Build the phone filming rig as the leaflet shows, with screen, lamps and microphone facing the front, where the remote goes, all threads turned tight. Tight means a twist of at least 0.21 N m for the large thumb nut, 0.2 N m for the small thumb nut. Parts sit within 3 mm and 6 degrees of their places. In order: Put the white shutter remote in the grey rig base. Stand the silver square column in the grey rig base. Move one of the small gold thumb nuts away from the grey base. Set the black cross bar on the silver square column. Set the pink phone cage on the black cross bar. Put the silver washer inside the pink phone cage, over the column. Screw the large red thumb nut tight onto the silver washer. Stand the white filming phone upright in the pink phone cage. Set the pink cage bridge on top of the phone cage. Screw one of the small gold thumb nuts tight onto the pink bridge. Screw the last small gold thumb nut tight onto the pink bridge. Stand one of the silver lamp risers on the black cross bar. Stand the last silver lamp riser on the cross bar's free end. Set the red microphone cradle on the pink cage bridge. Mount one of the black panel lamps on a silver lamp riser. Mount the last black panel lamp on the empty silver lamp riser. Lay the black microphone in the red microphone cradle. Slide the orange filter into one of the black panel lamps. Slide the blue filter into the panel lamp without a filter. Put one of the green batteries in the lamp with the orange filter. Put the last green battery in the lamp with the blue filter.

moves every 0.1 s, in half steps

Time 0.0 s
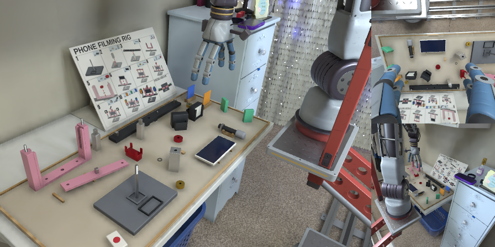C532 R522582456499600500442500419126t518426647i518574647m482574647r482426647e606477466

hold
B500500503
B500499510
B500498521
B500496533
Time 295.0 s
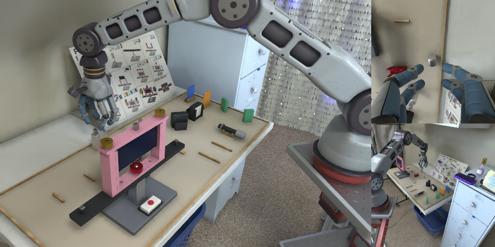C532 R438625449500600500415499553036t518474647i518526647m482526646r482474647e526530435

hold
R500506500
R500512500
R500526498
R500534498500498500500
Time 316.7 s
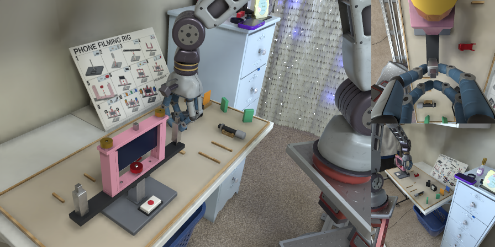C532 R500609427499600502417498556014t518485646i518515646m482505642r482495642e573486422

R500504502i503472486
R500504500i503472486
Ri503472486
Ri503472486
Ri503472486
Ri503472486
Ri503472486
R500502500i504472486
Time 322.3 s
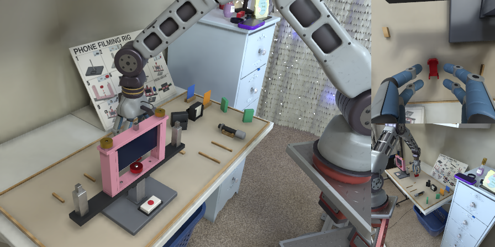C532 R465633438500600500441500419042t518471647i518529647m482529647r482471646e539511429

R498512500
R500504500500500502500
hold
hold
hold
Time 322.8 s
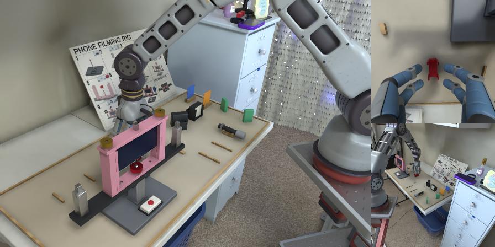C532 R465635438499600500442500418042t518471647i518529647m482529647r482471646e538512429

R500506500
R500512500
R500526500
R500534500
R500540500
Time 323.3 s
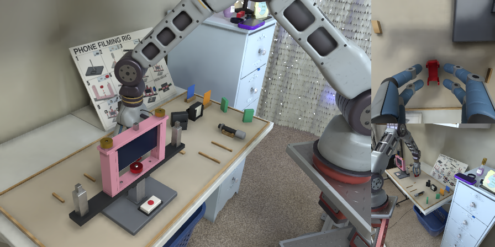C532 R465640438499600500442500418042t518471647i518529647m482529647r482471646e536514429

R500538500
R500530500
R500522500
hold
hold
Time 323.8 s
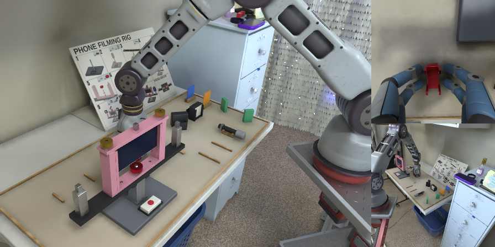C532 R465646438499600500442500418042t518471647i518529647m482529647r482471646e533518430

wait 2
Rt500503500i500498500m500498500r500501500
Rt500506500i500495500m500495500r500505500
Rt500509500i500492500m500491500r500508500
Rt500510500i500490500m500490500r500510500
Rt500506500i500489500m500489500r500511500
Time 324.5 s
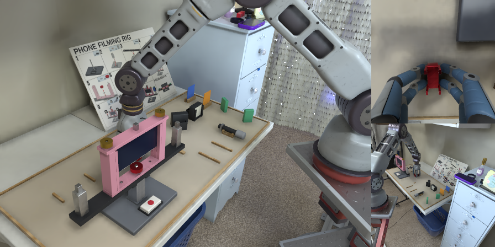C532 R465646438499600500442500418022t518482647i518520647m482519647r482480646e533518430

Rt500506500i500495500m500495500r500505500
Rt500502500i500499500m500499500r500501500
Rt500511495i500486494m500486494r500514494
Rt500519491i500473487m500473487r500526488
Rt500521489i500468484m500469484r500530485
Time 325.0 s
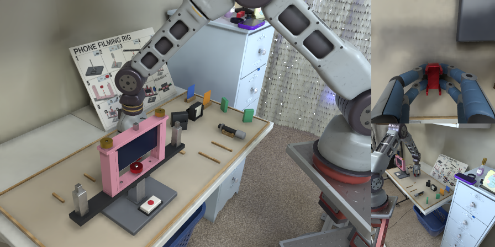C532 R465646438499600500442500418017t518485646i518517646m482516646r482484646e533518430

hold
Rt500520490i500469484m500470484
Rm500469484r500529485
Rt500521490i500468484
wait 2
R500494500
R500484498
R500462496
R501440492
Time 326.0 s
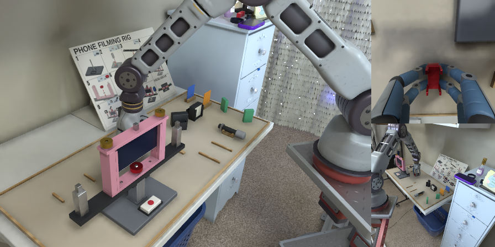C532 R465644438499600500442500418016t518485646i518517646m482516646r482484646e535516429

R503412482
R506396472
R507384462498498500500
R508384454
R510384445
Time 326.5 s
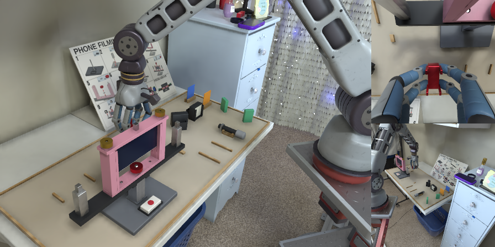C532 R466617430499600499443499418016t518485646i518517646m482516646r482484646e546503425

R513390439
R513394431500498500500
R514398427
R514408419498498500500
R515422413
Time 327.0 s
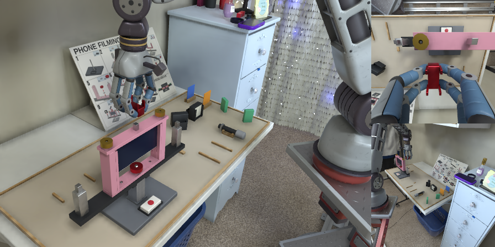C532 R470590412498600499444498417016t518485646i518517646m482516646r482484646e559493417

R517446407498498500500
R517468409498498500500
R516492427498498500500
R510504451
R504508476
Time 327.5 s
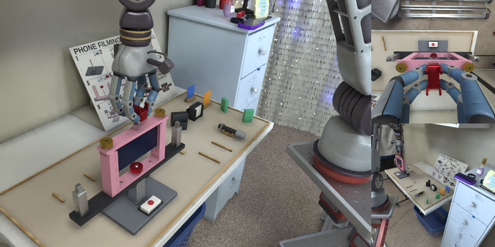C532 R474583393498600498445497417016t518485646i518517646m482516646r482484646e563491410

R501508492
hold
hold
hold
R500506500498500500500
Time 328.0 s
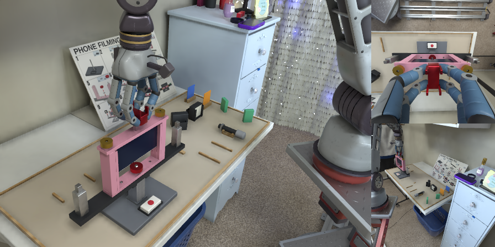C532 R474584392498600498445497417016t518485646i518517646m482516646r482484646e563491409

R500510500
R500512500t500520491i500469484
R500510500
R500508500
R500506500
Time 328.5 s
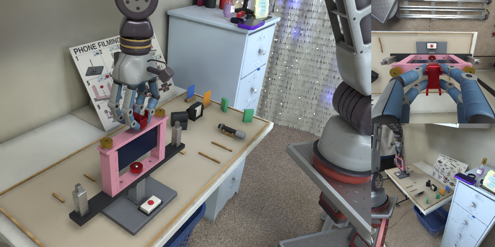C532 R474586392498600497445497417016t518485646i518517646m482516646r482484646e562492410

R500504500
hold
hold
hold
R500504500
R500506500
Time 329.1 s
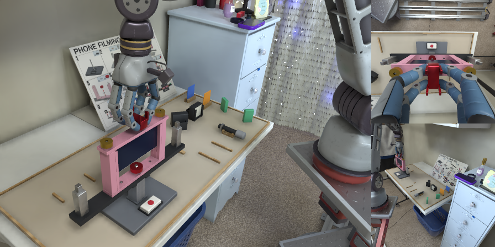C532 R474587392498600497445497417016t518485646i518517646m482516646r482484646e562492410

R500512500500500498500t500519491m500470484r500528486
R498514500
R498514500
R500508500
hold
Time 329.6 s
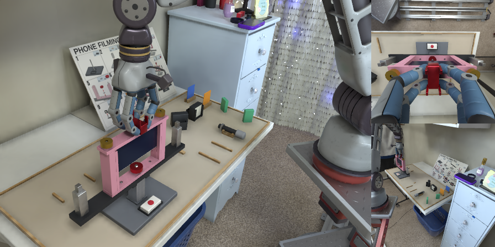C532 R474590392499600497445497417016t518485646i518517646m482516646r482484646e561493409

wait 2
Rt500510496i500483493m500484493r500515494
Rt500501500i500499500m500499500r500501500
Rt500499500i500501500m500501500r500499500
hold
Rt500500499
Rt500499500i500500499m500500499r500499500
